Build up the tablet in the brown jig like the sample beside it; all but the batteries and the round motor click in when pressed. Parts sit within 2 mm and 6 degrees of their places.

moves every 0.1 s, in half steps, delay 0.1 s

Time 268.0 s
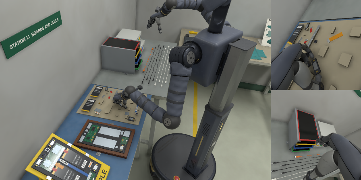C537 R535629603500600500432500574096t515488623i521606624m504606625r487607622l472604602e618592630 L482735518499600501566501425032t515486609i515420610m506456574r490460566l478461559e553690441

L500504500
Lt501495499i501505499
Lt501495500i501505500
Lt500501500i500501500
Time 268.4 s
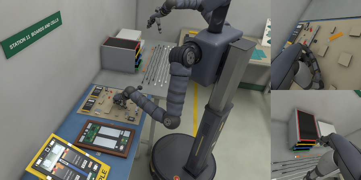C537 R535629603500600500432500574096t515488623i521606624m504606625r487607622l472604602e618592630 L482736518499600501566501425025t516481607i517426608m506456574r490460566l478461559e553690441

Lt500499499i500502499m500500499l501500499
Lt500497499i500503499m500500497r500499498l501500498
Lr500500497l501500497
L500494500t500496499i500504499m500500497r500500497
L500486500m500500497r500500497l500500498
L500478500t500496499m500500497r500500497l500499498e500502502
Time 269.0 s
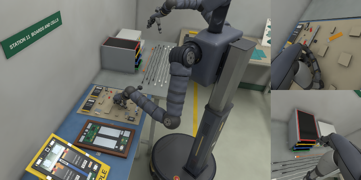C537 R535629603500600500432500574096t515488623i521606624m504606625r487607622l472604602e618592630 L482735518499600501566501425024t516481606i516426608m506456571r490460563l479461557e553690441

L497470497t500495499i501505498m500500497l500499498
L486460485500508500500i501506498m500500497r500500497l500499498
L472456467500518500500
L458472450500526500500m500500497r500499498l500499498
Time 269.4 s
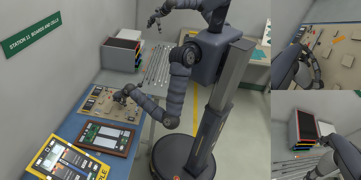C537 R535629603500600500432500574096t515488623i521606624m504606625r487607622l472604602e618592630 L481729516499600501565501424024t516480607i517426608m506456567r490460560l479460554e551689439

L447490436500532500500
L441498431502536500500e441446450
L439500432502536498500m500499498r499499498l500499498e445450465
L442500433500536498500e448456477
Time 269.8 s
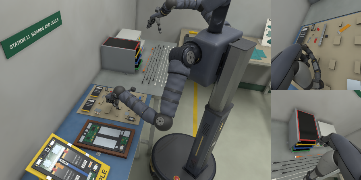C537 R534629603500600500432500573096t515488623i521606624m504606625r487607622l472604602e618592630 L471725504499600501546501411024t516480607i517426608m506456564r490459558l478459552e539678428

L442498433500536500500
L442500433500536500500r500498499
L442498433500536500500
L444500433500538500500
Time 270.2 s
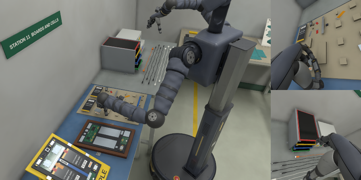C537 R535629603500600500432500574096t515488623i521606624m504606625r487607622l472604602e618592630 L458725489500600501520501402024t516480607i517426608m506455563r490458556l478458551e527670425

L442500433500538500500
L441500431500536500500
L444504433500534500500
L455518445500528502500
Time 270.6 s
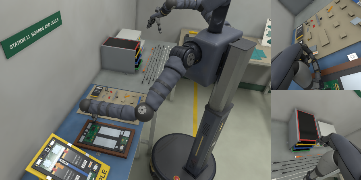C537 R535629603500600500432500574096t515488623i521606624m504606625r487607622l472604602e618592630 L445725474501600502493502400024t516480607i517426608m506455563r490457556l478458551e513664430

L466528460498522502500
L485522479498512500500
hold
hold
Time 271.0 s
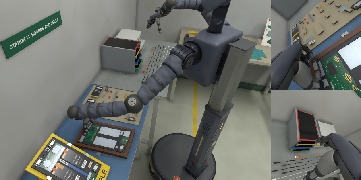C537 R534629603500600500432500574096t515488623i521606624m504606625r487607622l472604602e618592630 L438729466501600502477502403024t516480607i517426608m506455563r490457556l478458551e503661439

hold
L497508497498500498500
L494514493495500497500
L497514497497500497500
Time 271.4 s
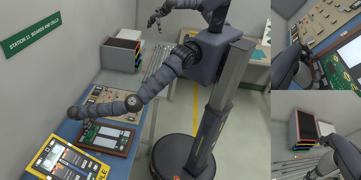C537 R535629603500600500432500574096t515488623i521606624m504606625r487607622l472604602e618592630 L438729465501600502477502403024t516480607i517426608m506455563r490457556l478458551e502661440

L500510498
L502504500
hold
hold
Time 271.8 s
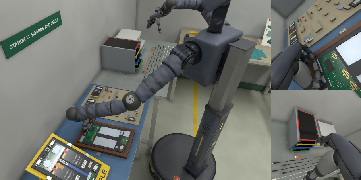C537 R534629603500600500432500574096t515488623i521606624m504606625r487607622l472604602e618592630 L437732465503600500477501403024t516480607i517426608m506455563r490457556l478458551e500661442

hold
Lt500496499i500504499
Lt500499500i500502500
Lt500501500i500499500
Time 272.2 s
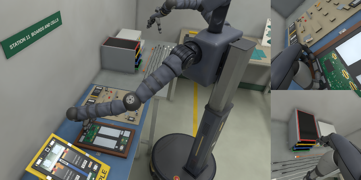C537 R535629603500600500432500574096t515488623i521606624m504606625r487607622l472604602e618592630 L437732465503600500477501403025t516480607i516426608m506455563r490457556l478458551e501661442

Lt498502501i500498500
Lt498503501i500497500
Lt500502500i500497500m500501504r500501502l500501501
Lm500502507r500502506l501502505
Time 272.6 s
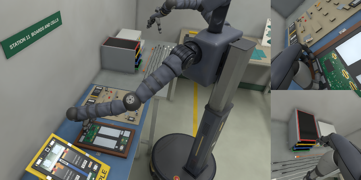C537 R534629603500600500432500574096t515488623i521606624m504606625r487607622l472604602e618592630 L437732465503600500477500403028t515483608i516424608m506455563r490457556l478458551e500661442

L500500500m500502507r500501504l500502504
Lm500500506r500503504l501502504
Lm500499504r500502504l501501504
Lm500499503
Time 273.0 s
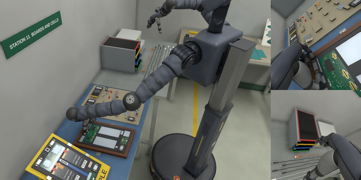C537 R535629603500600500432500574096t515488623i521606624m504606625r487607622l472604602e618592630 L437732465503600500477501403028t516483607i516423608m506457572r490460561l478461556e500661442

Lm500500502l500500503
Lr500500502
L500498500498500500500t499504503i499497503r500499501
L499486494494500501500t499508510i499490512r500499501
L497472486491500504500t499509512i499490513r500499501
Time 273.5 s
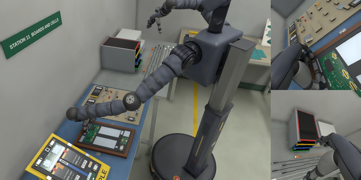C537 R535629603500600500432500574096t515488623i521606624m504606625r487607622l472604602e618592630 L437732465503600499477500403029t516484608i516422608m506457574r490461565l478461559e500661442

L495468479489500505500i499490510
L491470471487500505500i499493504
L488482466487500505500i500499500
L491494467489500505500i500502499
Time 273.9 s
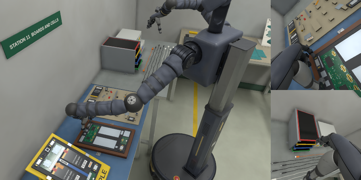C537 R535629603500600500432500573096t515488623i521606624m504606625r487607622l472604602e618592630 L436726460499600491477491403044t515493619i515410622m506457574r490460566l478461559e502658436

L496504480493500504500i500503498
L498510492
L500520500
L500526500
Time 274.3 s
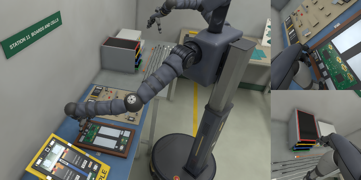C537 R535629603500600500432500574096t515488623i521606624m504606625r487607622l472604602e618592630 L434726455497599486477485404043t515493620i515413620m506457574r490460566l478461559e502656435

L502534500
L502540498
L501540496i500496503
Li499494504
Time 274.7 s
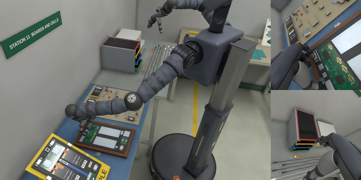C537 R536629603499600500432500574096t515488623i521606624m504606625r487607622l472604602e618591630 L434728456496599488477488403041t515493620i515417618m506457574r490460566l478461559e501657438

Li499493504
Li499491504
L500538492i499490504
L500546492i499489504
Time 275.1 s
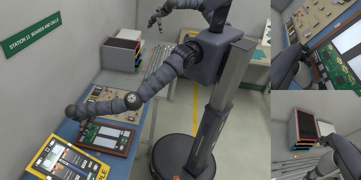C537 R536629603499600500432500574096t515488623i521606624m504606625r487607622l472604602e618592630 L435728456496599489477489403041t515493620i515418619m506457574r490460566l478461559e501657438

L500554492i499488503
Li499488503
Li499486503
Li499485503
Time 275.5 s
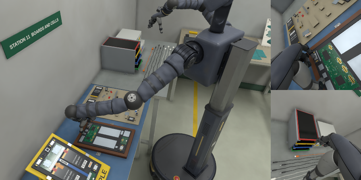C537 R537629603499600500432500573096t515488623i521606624m504606625r487607622l472604602e618592630 L435728456496599491477490403041t515493620i515418619m506457574r490460566l478461559e500657439

R485502497 L499554494
hold
Li499485503
L501556496i499484502
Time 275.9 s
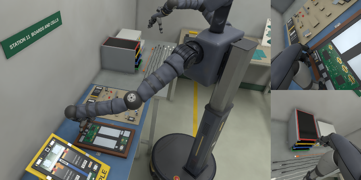C537 R536629603499600500432500573096t515488623i521606624m504606625r487607622l472604602e618592630 L434728456496600491477491403041t515493620i516417619m506457574r490460566l478461559e500657440

L501562496
L501566494i499483502
L501568494
hold
Li498482503
